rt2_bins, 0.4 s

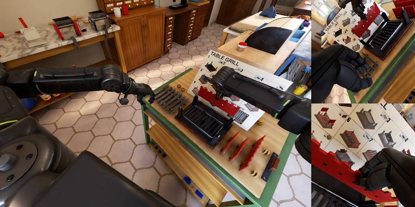R 662 -18 179, 1 0 -100, 93 -38 1, 0, tips 12 32 105, 20 43 106, 5 45 105, -9 36 47, -18 35 42. L 431 259 214, 8 -6 -99, -82 57 -10, 16, tips 13 -25 104, 20 -53 105, 5 -54 105, -8 -34 55, -18 -33 50. Base. Head 29 49. Camera 123 41 639, 57 32 -75, 49 -87 0

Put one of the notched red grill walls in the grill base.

0 128 127 121 132 128 130 255 128 128 128 128 128 128 128 128 128 128 128 128 128 128 128 128 128 128 128 128 128 203 128 128 128 128 128 128 128 128 128 128 128 128 128 128 128 128 128 128 128 128
